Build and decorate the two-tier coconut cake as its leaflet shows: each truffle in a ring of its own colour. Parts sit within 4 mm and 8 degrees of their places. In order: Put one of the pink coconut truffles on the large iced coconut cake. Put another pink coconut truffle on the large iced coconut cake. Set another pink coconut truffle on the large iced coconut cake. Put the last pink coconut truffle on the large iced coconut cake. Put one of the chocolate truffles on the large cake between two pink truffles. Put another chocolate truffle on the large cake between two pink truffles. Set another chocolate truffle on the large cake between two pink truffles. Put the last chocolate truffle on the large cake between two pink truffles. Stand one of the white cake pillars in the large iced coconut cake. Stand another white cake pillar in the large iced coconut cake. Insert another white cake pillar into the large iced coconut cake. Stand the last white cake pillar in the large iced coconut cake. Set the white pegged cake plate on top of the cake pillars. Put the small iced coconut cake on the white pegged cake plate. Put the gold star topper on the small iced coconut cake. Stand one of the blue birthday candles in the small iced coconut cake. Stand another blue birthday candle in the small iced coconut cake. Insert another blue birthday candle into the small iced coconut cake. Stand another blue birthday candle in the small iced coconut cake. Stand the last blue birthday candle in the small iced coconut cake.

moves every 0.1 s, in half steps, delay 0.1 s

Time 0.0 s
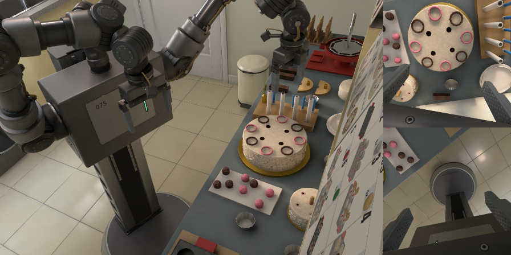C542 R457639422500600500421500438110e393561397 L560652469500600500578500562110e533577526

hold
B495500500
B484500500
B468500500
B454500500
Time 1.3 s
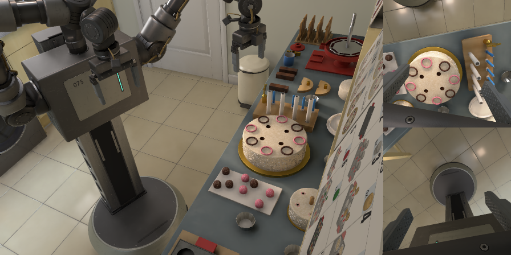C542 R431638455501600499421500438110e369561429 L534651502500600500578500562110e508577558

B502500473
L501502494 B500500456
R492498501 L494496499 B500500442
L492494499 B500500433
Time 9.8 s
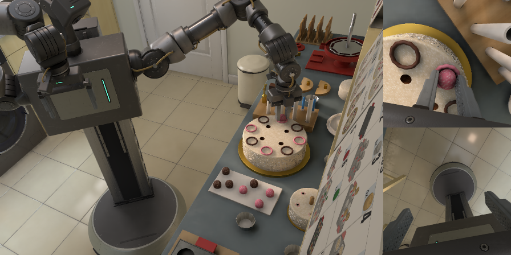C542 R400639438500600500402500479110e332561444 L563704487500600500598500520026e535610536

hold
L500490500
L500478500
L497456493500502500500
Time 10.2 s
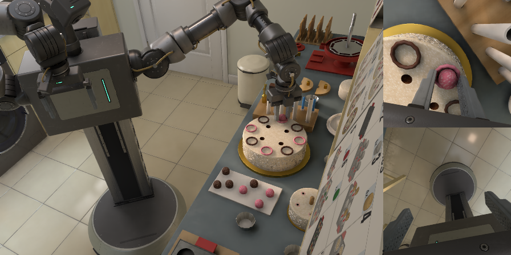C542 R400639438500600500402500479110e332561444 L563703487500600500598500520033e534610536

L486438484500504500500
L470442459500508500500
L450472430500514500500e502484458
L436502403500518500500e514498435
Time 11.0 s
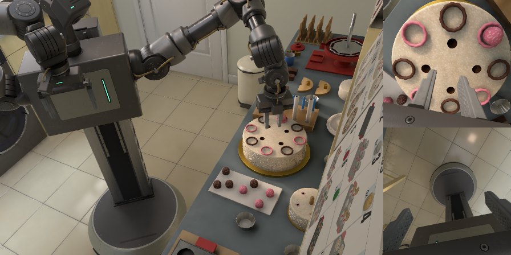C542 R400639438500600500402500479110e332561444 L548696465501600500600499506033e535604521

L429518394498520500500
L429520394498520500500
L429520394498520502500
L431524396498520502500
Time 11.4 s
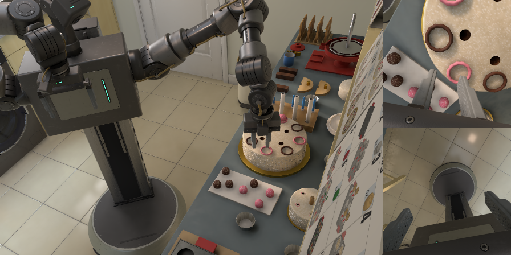C542 R400639438500600500402500479110e332561444 L535699446501600501600499492033e533601501

L433532399498520502500
L442546414498516500500
L457558435498512500500
L475558462
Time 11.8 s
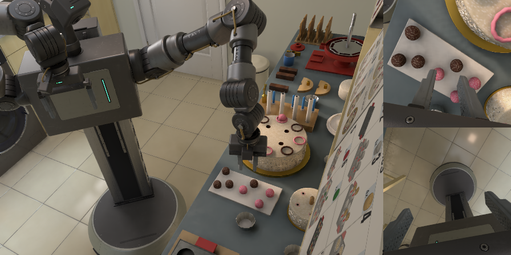C542 R400639438500600500402500479110e332561444 L522705427500600501598500480033e527601479

L491546482
L499526494
hold
L500502500500502500500
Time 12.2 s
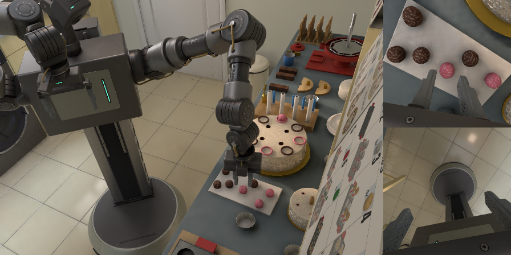C542 R400639438500600500402500479110e332561444 L519714422500600500597500477033e525606471

hold
hold
L500508500
L500518500
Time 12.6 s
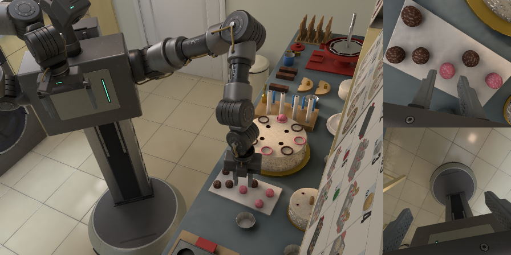C542 R400639438500600500402500479110e332561444 L519715422500600500597500476033e525606471

L500530500
L500534500
L500532500
L500522500
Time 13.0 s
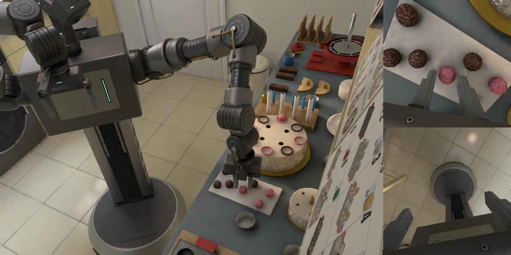C542 R400639438500600500402500479110e332561444 L519720422500600500597500476033e526609469

hold
hold
hold
L500500500500498500497
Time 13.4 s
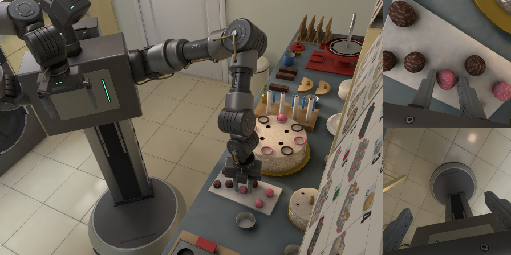C542 R400639438500600500402500479110e332561444 L519722422500600500597500476033e526611468

hold
hold
L498500500500500500497
hold
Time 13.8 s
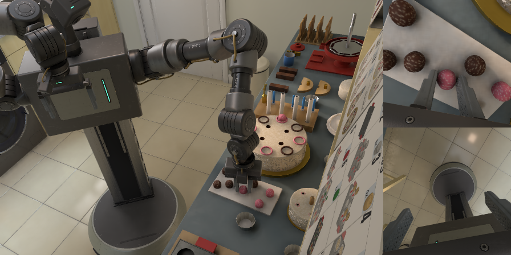C542 R400639438500600500402500479110e332561444 L519722422500600500597500477027e526611468

L498500500500502500497
hold
L500500500500500500500
L500492502
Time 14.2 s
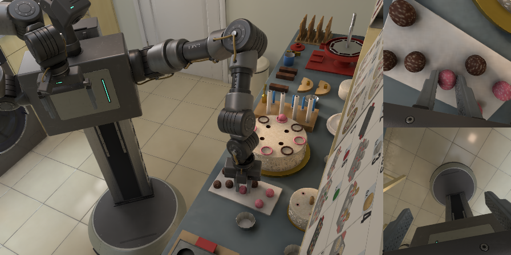C542 R400639438500600500402500479110e332561444 L519722422500600500597500477026e526611468

L500478502
L509458507
L528436516
L549426534
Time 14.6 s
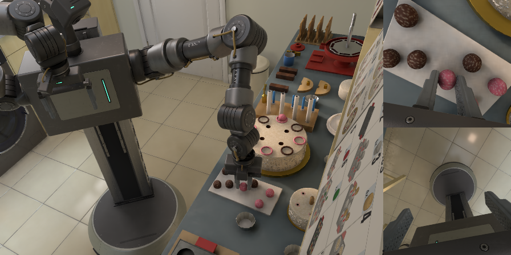C542 R400639438500600500402500479110e332561444 L520718423500600500597500477026e526609470

L570428547
L582438557
L590444560
L592450561
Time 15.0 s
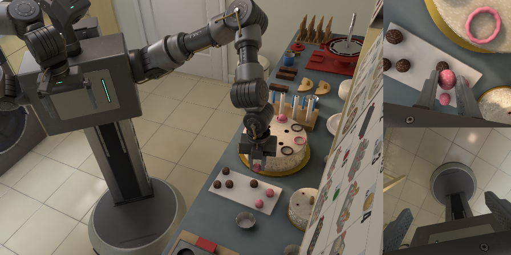C542 R400639439500600500402500479110e332561444 L533704431500600500597500477026e529603484

L594452563
L596460563
L599470566
L601484568
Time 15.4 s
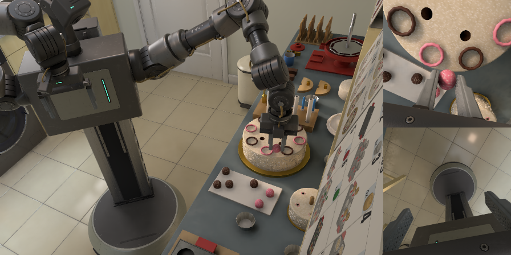C542 R400639438500600500402500479110e332561444 L551696443499600500597500477026e532601497

L599500568
L585518555
L562538542
L537546524
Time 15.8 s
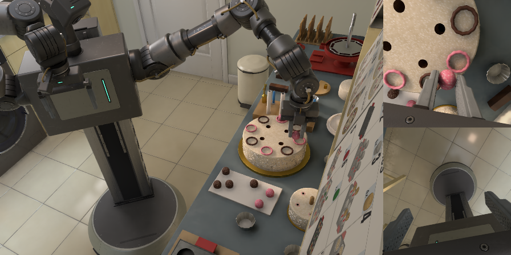C542 R400639439500600500402500479110e332561444 L568697455499600500597501477026e534603503

L517542511
L506526503
hold
hold
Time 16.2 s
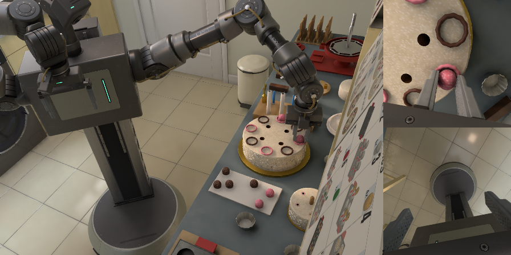C542 R400639438500600500402500479110e332561444 L572704457500600500597500477026e536608503

hold
hold
L500500498500500500507
hold
hold
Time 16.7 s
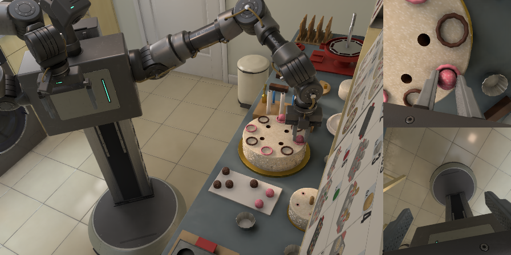C542 R400639438500600500402500479110e332561444 L572704457500600500597500477026e537608503

L498498502
L498496502
L500486500
L498470498
